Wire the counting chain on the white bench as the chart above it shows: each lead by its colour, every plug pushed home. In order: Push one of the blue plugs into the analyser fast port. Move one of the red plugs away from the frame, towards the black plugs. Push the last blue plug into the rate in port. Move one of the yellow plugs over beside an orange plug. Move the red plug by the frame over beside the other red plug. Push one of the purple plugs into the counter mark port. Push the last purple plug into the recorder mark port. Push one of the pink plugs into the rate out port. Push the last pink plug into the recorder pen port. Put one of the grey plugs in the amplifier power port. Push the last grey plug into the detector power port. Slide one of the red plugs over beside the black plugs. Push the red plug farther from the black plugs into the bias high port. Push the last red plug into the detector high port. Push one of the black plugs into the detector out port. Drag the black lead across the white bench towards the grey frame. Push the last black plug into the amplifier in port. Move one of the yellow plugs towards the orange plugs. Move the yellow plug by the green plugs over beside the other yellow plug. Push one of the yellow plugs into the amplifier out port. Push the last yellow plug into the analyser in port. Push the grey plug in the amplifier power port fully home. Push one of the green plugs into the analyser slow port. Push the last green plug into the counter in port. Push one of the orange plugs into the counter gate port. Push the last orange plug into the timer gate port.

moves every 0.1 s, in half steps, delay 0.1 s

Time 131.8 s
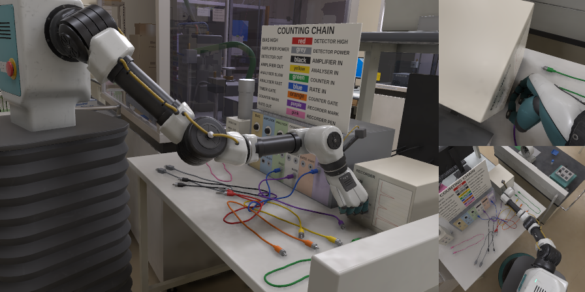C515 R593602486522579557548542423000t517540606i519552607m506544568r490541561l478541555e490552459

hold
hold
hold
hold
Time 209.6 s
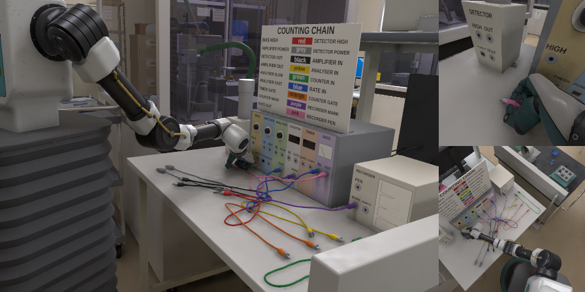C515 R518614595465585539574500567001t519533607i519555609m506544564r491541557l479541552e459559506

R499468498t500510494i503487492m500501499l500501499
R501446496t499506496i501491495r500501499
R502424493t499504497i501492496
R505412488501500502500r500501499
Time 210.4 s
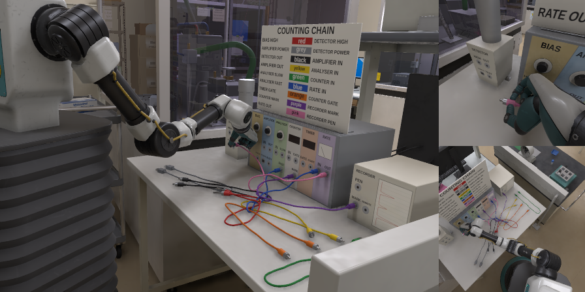C515 R520590589465584541578502562002t518533607i518555609m506545562r490543556l478542551e460562500

R500454392494532516500t500509494i501486491
R501466381495538518500t501511493i500485490
R506482377492540517500
R511492380492542515500
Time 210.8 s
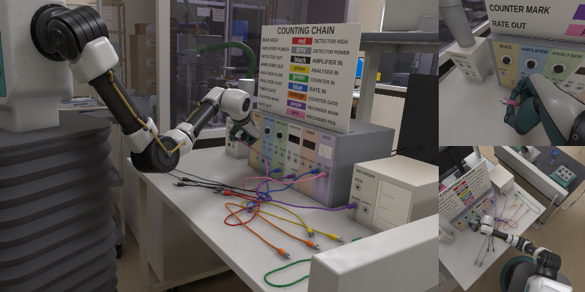C515 R521581567467582547590512541002t518533607i519555609m506545562r490543556l478542551e461568482

R524500383492546515500i503486491
R534504388491548513500
R550506392489550512500
R560504397488550510500t500507495i502489493
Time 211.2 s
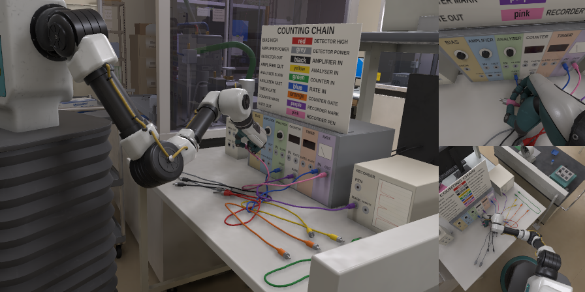C515 R527581543476582552597523509002t518533607i519555609m506545562r490543556l478542551e465566459

R570500403490552509500t500503497i501492495r500501500
R572496404492554507500
R572494402491554505500
R568492399490552503500
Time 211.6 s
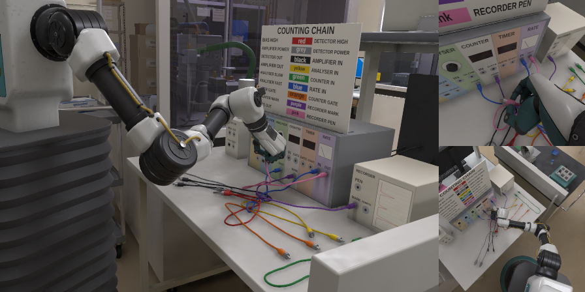C515 R541582523491584553592528472002t518533607i518556609m506545562r490543556l478542551e474556443

R567492401492552502500
R570492403496550501500
R575494407500548500500
R583498413504546499500
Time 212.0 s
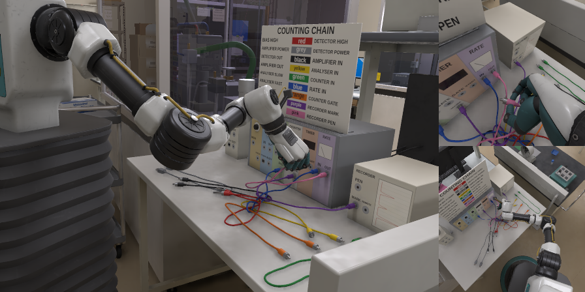C515 R557581503507586550576528441002t519533607i518556609m506545562r490543556l478542551e481543431

R590506422510544499500
R593514431516540499500t499504497i502491495
R586524444519536501500t499505496i502490494
R571530457519528501500t500506496i503488493
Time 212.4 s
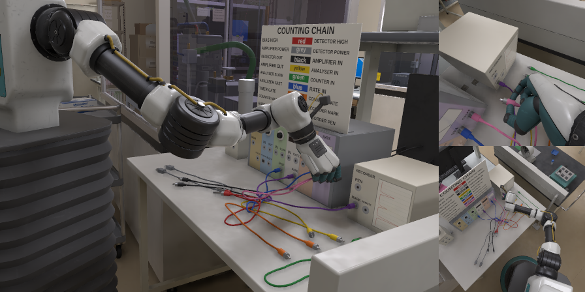C515 R576583487523582553555534424002t518533607i518556609m506545562r490543556l478542551e485537430

R545530476515520500500t500508495i503487492
R528522488511512501500t500509494i503486491
R510512497504506501500t500510494
Rt500506496i503489493
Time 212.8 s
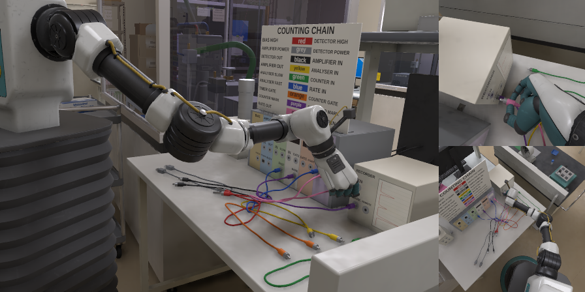C515 R586589482528577557545542421002t518533607i519555609m506545562r490543556l478542551e486541438

Rt499503497i501492495
hold
hold
Ri502491495
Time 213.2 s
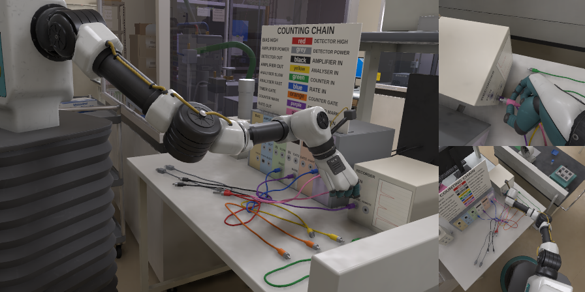C515 R586589482529577557544542421002t518533607i518556609m506545562r490543556l478542551e486541439

hold
R496494501
hold
hold
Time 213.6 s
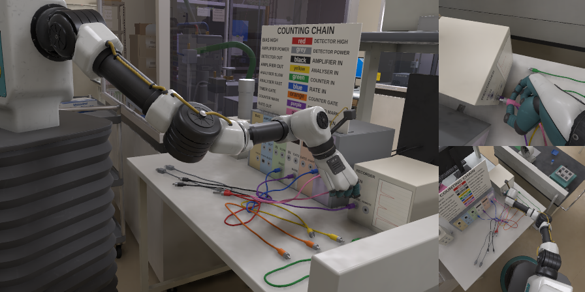C515 R585589482529577557545542421002t518533607i519556609m506545562r490543556l478542551e486541439

R498496501
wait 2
R507502502499502502500
R516506506497504505500
R517506510
R514500511
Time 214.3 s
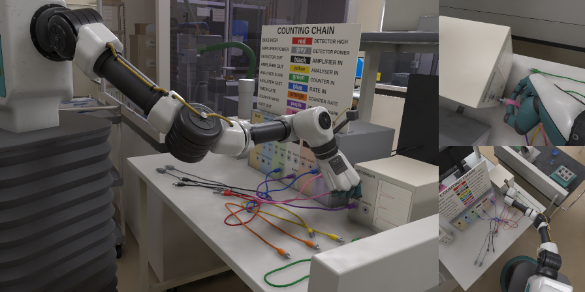C515 R587590483528578556543542420002t518533607i519556609m506545562r490543556l478542551e487543443

R509496508
R506494505
R503496503
R503496503
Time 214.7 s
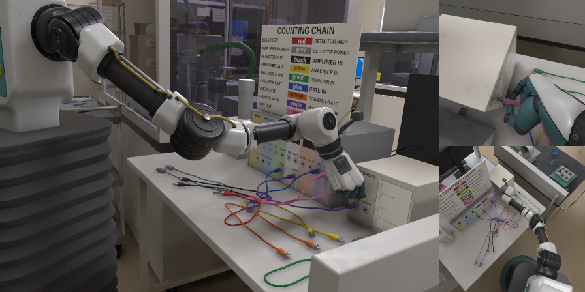C515 R590591484528578556542542420002t518533607i519556609m506545562r490543556l478542551e488544450

R503496503
R504494505
R504494505
R504494507t500504497i502489493
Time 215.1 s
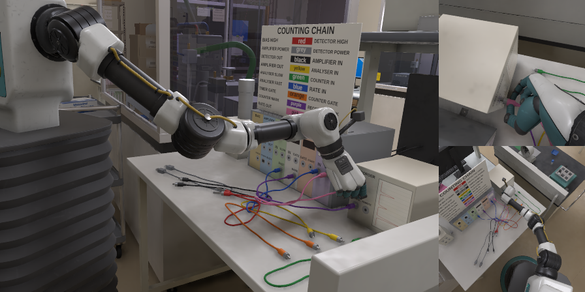C515 R591591485528578556542542420002t518533607i519556609m506545562r490543556l478542551e489544452

Rt500506497i502488493
Rt501507496i502487492
Rt501508495i502486491
Rt501510494i502485490
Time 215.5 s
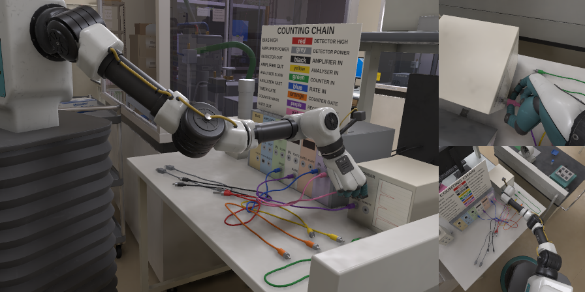C515 R592591485528578555542542419002t517533607i519556609m506545562r490543556l478542551e489544453

hold
Rt502515491i504480486
R503494510t502518489i504478483
R505494511
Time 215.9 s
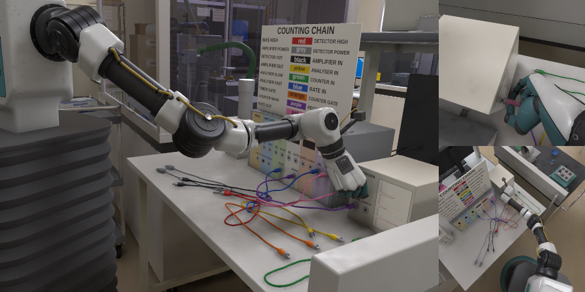C515 R592591485528578555542542419002t517533607i519556609m506545562r490543556l478542551e489544453

R507494510t503518489
R508494512
R508494514
R511492516
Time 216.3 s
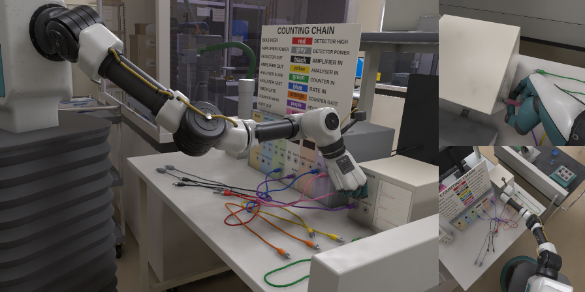C515 R592591485528578555542542419002t517534606i518556609m506545562r490543556l478542551e489544455

R511492516
R511494516
R509492516t503518488i505478484
R511492518
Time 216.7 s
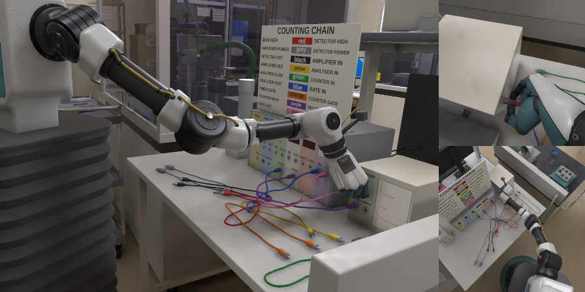C515 R593591486528579555541542419002t517534606i518556609m506545562r490543556l478542551e490543458

hold
hold
hold
R502494506
